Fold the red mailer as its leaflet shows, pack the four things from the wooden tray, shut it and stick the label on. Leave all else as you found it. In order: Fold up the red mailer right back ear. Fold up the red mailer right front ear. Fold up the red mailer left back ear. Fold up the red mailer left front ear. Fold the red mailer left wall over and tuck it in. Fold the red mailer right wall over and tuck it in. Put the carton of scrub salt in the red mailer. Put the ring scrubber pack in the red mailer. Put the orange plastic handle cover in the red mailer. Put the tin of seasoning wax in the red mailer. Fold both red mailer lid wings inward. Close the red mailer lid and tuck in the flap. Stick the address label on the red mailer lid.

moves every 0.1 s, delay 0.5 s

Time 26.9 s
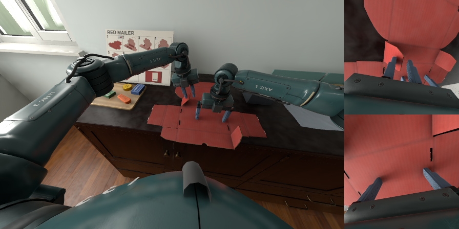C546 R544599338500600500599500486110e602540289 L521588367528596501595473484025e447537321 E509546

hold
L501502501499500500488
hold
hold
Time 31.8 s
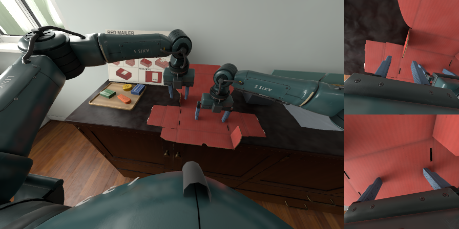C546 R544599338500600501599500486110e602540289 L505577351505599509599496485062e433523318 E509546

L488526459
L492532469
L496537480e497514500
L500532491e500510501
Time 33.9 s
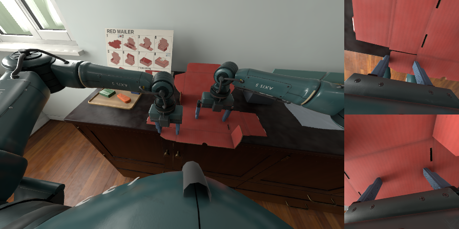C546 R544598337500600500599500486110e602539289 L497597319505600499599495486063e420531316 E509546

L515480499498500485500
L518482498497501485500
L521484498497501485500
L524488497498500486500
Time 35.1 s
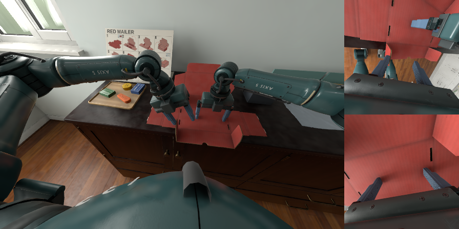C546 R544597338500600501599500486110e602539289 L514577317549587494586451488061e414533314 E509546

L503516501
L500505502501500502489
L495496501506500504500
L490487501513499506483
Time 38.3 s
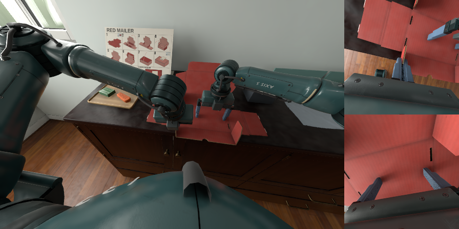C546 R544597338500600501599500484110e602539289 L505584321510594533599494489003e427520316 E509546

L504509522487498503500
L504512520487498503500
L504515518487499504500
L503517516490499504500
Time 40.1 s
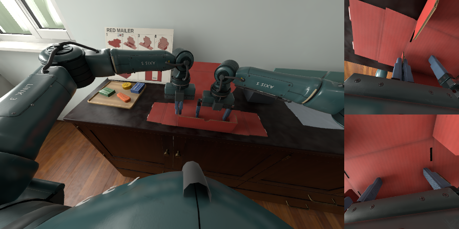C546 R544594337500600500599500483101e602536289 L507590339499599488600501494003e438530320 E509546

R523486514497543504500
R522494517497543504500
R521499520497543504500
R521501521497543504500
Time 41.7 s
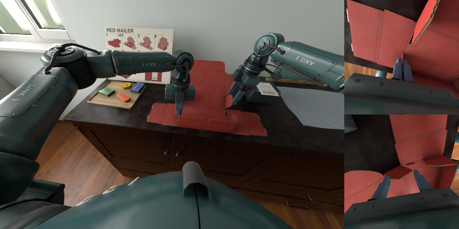C546 R567580351484599503483500401062e610532282 L507591339498599488600501494002e438530320 E509546

R497506485
R498507486
R498509486
R498511487
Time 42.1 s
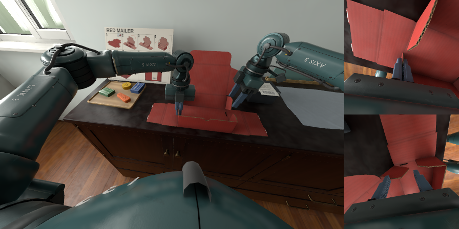C546 R566579345484599503484501401062e614532278 L507591339498599488600501494002e438530320 E509546

R499512488
R500511493
R501510497
R500510498
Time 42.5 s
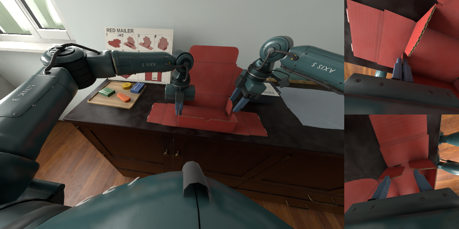C546 R565580339484599504484501401062e616533276 L507591339498599488600501494002e438530320 E509546

hold
hold
R500509497498500499506 L502500497500507500528
R500507497 L503493496500512499500
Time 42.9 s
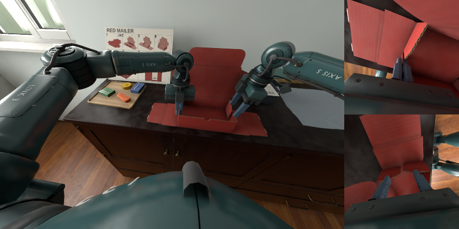C546 R564582335484599504484502401061e619534273 L507591339498599488600501494002e438530320 E509546

L503491497500510499500
R500509497 L501491500501504499500
L499480503505500497500
L494466506509498494500
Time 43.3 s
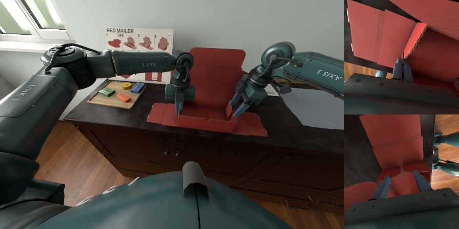C546 R564581335484599504484502401064e619534273 L507591339498599488600501491004e438530320 E509546

L481469511509498496500e473481493
L468483517505499499500e470488492
L458496521502500501500
L453502522501500502500
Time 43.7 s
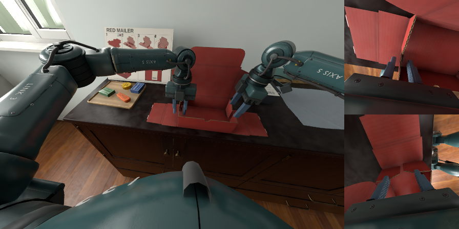C546 R564581335484599503483501401066e618534273 L508586338499600491598499482030e437528319 E509546

L452508520500500503500
L453514517
L454521512500500501500
L457527509
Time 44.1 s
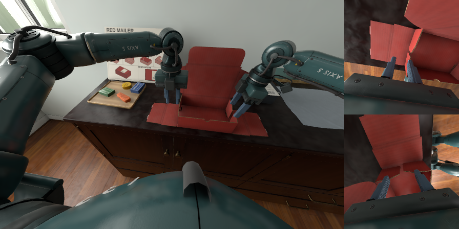C546 R564581334484599503483500401066e618534273 L496576344503600500599497484030e425523316 E509546

L467534506501500502500
L478537504501500504500e492510497
L490531502501500504500e500508501
L499519501500500504500
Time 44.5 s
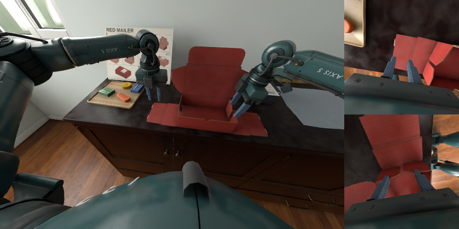C546 R564581334484599503483500401066e618534273 L476582351501600500599499484030e412526312 E509546

L507509499500500503500
L511502499501499503500
L510499499500500502500
L507496499500500502500
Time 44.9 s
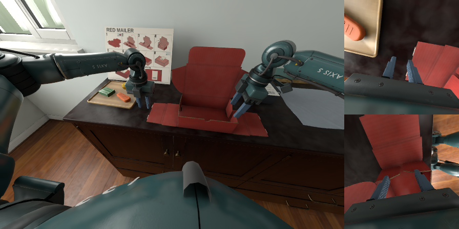C546 R564581334484599503483500401066e618534273 L466595353497600501599503484030e407531310 E509546

L504495499
hold
hold
L503499500
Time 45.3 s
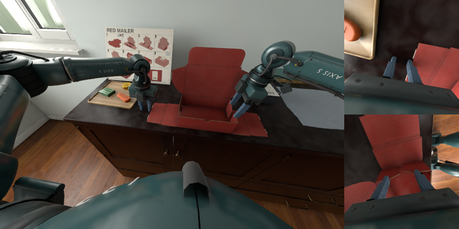C546 R564581334485599503483500401066e619534273 L468597353492600501598508484029e410532312 E509546

L503498500
L504494499
L504490498499500496500
L506487497498500491500
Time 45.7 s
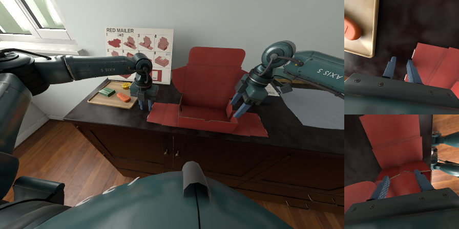C546 R564581334485599503483501401066e619534273 L468596352491600502598509485029e411531312 E509546

L508486498498501485500
L512486498497501482500
L515486497496501480509
L522485496496500478500
L528484496496500476521
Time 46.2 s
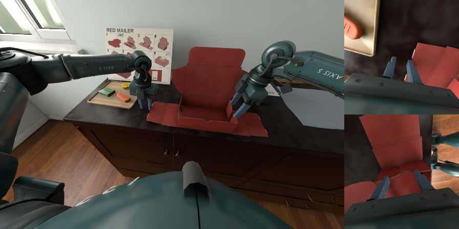C546 R564581334485599503484501401066e619534273 L469593352496600501599505485029e409530311 E509546

L531484495496500478500
R501509500 L530487495497501482517
L529488495498500485500e500504500
L528491496498500487516
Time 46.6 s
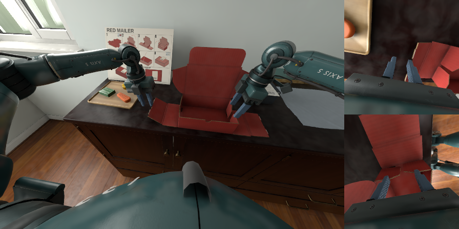C546 R564581334485599503483501401066e619534273 L473587351522598497596478485037e402533307 E509546

L530494496497500487500
L533498496497500487508
L538504495498500486500
L541509494498500486500
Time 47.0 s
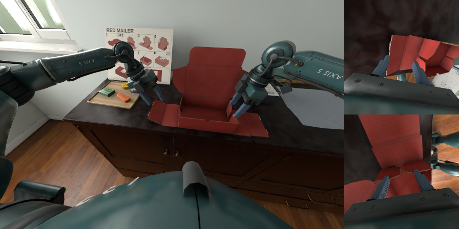C546 R564581334484599503484501401066e619534273 L485581349547588493587453486063e401536307 E509546

L528509496498500491500
L511503499499500496500
hold
hold
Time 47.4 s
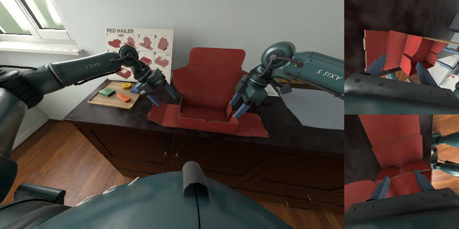C546 R564582334484599503483501401066e619534273 L498580347562578490577437488080e404541309 E509546

hold
hold
L500501501
L500502502
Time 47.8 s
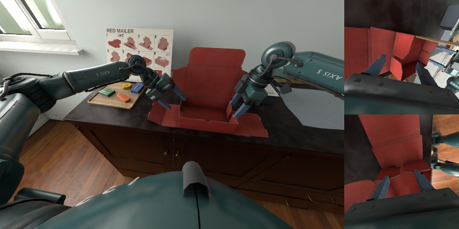C546 R564582334484599503483501401066e619534273 L506582346569572489571430489080e406545310 E509546

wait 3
R502509499 L480494503502500510460
R504509499 L459488506504500521460e491470497
L449486508505499526460e491465495
L451493508504500526460e498471498
L453502508503500526468
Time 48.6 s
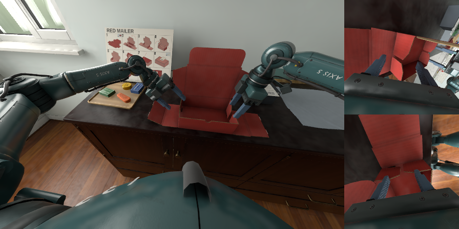C546 R564582334484599503483501401066e619534273 L505583346569572489571430489080e406545310 E509546

L456508508504500526500
L458515507504500526500
L463518507503500524500
L476528505502500517500
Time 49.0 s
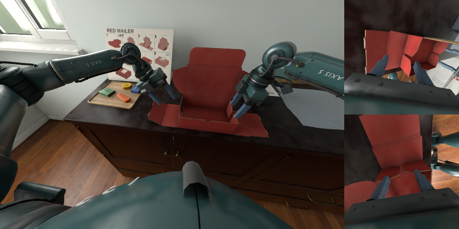C546 R565581334484599504483501401066e619534273 L490578348547588493587453486058e403532308 E509546

L491536502501500509500
L502529500501500504500
L506512500
L507502500500500499500
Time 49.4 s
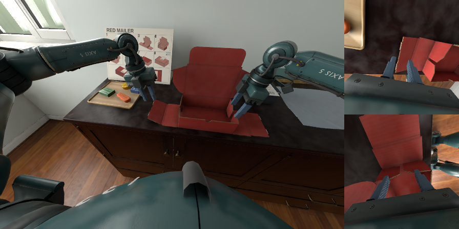C546 R565581334484599503483501401066e619534273 L471582351513599498598487484030e404528308 E509546

L507500499499500498500
L507497499499500497500
L507492500499500495500
L509489499498500489500
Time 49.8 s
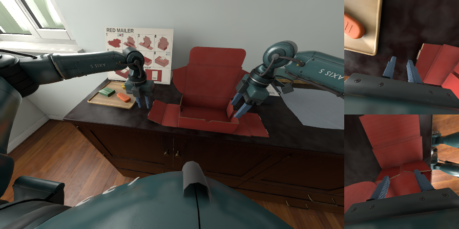C546 R565581334484599503483501401066e619534273 L468593352500600500599500484030e406531310 E509546

L512488499497500483508e488502493
L518486498497500479500
L524484497497500478519
L527484496497500480500
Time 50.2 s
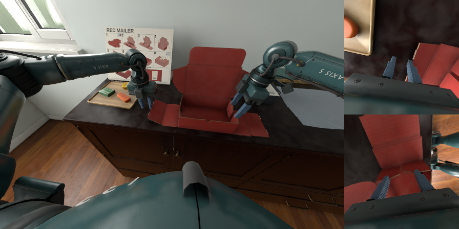C546 R565581334484599503483501401066e619534273 L470592351503600499599497484030e406531310 E509546

L526486496497500483517
L527489496497500486500
L528492496498500487517
L530495496498501487500
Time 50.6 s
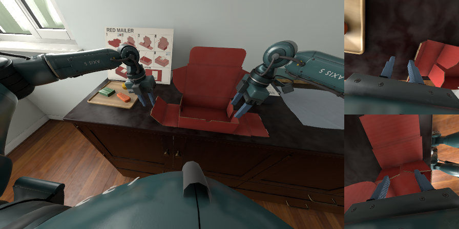C546 R565581334484599503483501401066e619534273 L475587351523597496596476485037e402532308 E509546

L532498495498501487509
L539505494497500486500e510513506
L541510493497500487500
L528510496498500492500
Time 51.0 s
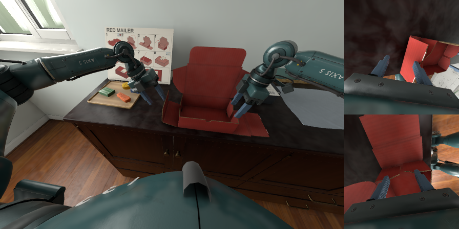C546 R565581334484599503483501401066e619534273 L487580349549587492586450487067e401536307 E509546

hold
hold
L500501501500500500500
hold
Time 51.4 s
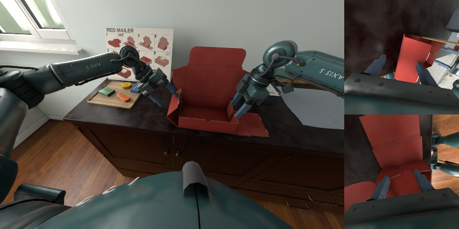C546 R565581334484599503483501401066e619534273 L501580346565575490574434488081e405542309 E509546

L503502500501500502488
L512502499503500507500
L521504497507500513484
L523505496511499518500
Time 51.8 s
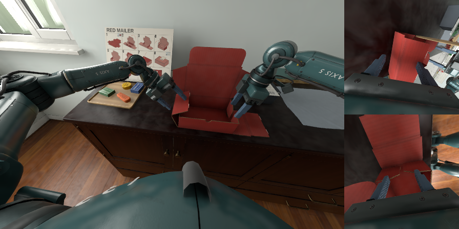C546 R565581334484599503483501401066e619534273 L506582346569572489571430489081e406543310 E509546

L517507497515498521496
L509509500517497523500
L504511502517496523494
L501513504517494522495
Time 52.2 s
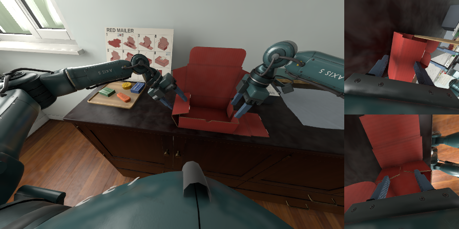C546 R565581334484599503483501401066e619534273 L509582345565576491575435487065e408542311 E509546

L499513506517493521495
L497513506518492520500e538480503
L495512507518492519490
L491513508517491518500
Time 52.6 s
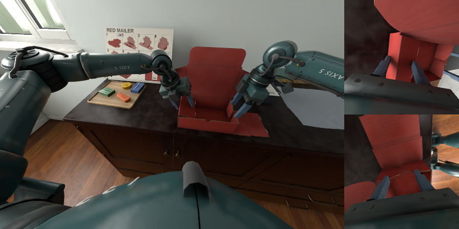C546 R565581334484599503483501401066e619534273 L515585344535592514592468479051e424528317 E509546

L488511508515492515490
L489506505510495508490
L492505502505499501490
L494503501503501497490
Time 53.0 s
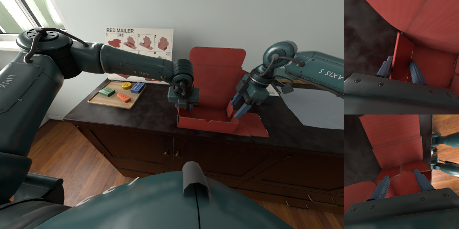C546 R565581334484599503483501401066e619534273 L514590347505591541599501485038e439521318 E509546

L495501501504503495490
L497500502505504493490
L498499502505504492490
L499500502504503494492
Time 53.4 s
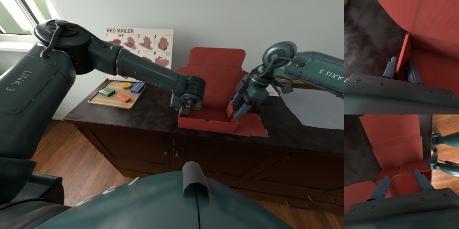C546 R565581334484599503483501401066e619534273 L510592348492584554599514493026e445519318 E509546

L500502502503502496497
L500506502
L500512501
L500517501
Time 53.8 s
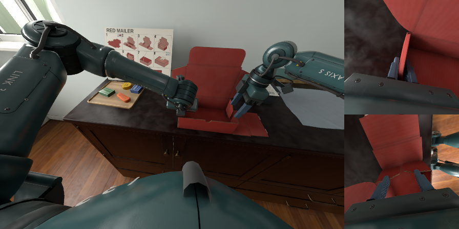C546 R565581334484599503483501401066e619534273 L510592348504581558599505487013e440519318 E509546

L500522501501501500500
L500522501
hold
hold
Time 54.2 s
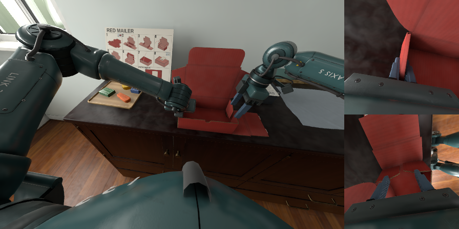C546 R565581334484599503483501401066e619534273 L510593348509579560599500485011e436521318 E509546

hold
R498505501 L500512501
R498500501499498500465 L501506501
R505490499500491499500 L501504502
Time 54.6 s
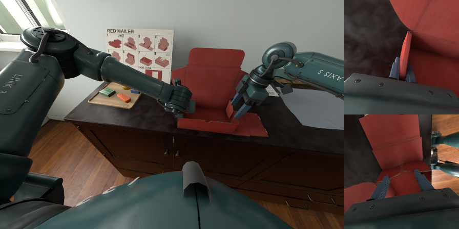C546 R565582334484599503483501401066e619534273 L510594348509579560599500486011e437522319 E509546

R517481498502481498500 L501504502503502499490
R528484495503469497500
R535496493502460497500
R538503492502456496500
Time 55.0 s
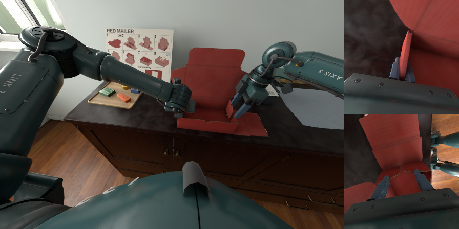C546 R564581334485599503483500401065e619534273 L510594348509580559599500486010e436521318 E509546

R539505493503455496500
R541509495503454496500e510502484
R544515497503455495500e510503483
R546522499503456495500e509505484
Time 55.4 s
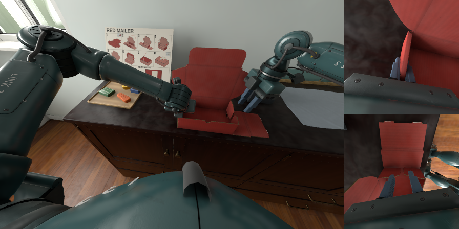C546 R574576331488599500524503403030e621532269 L510594348510580559599500484009e436521318 E509546

R546528500502458496500
R538534501501465495500
R526538502501475494500
R512532502500486495500
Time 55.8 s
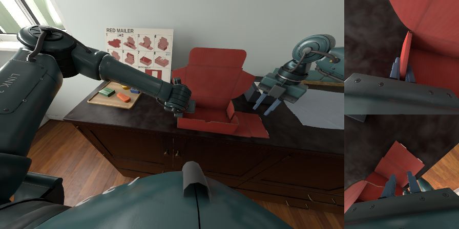C546 R591579329494600498577503437030e626534262 L510594348510580559599500484009e436521318 E509546

R502521501500495496500
R493509502500499497500
R489502502500500497500
R490502502 L500505501502500500500
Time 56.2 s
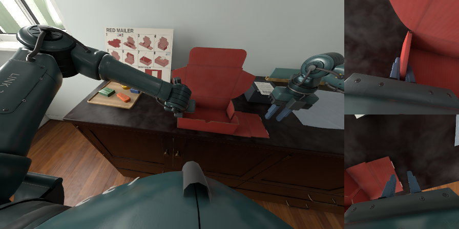C546 R607592329502600499598498481030e628538257 L510593348510580559599500484009e436521318 E509546

hold
R495503501
hold
R495502501
